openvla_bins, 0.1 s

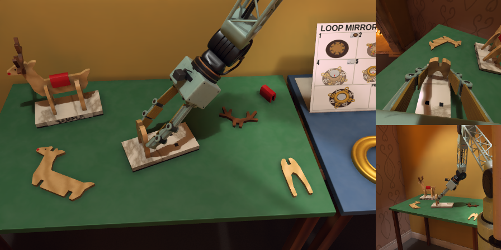R -113 21 1020, -65 69 31, -41 -67 62, 71. Camera 856, 1 -68 -73

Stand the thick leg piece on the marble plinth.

128 128 128 128 128 128 129
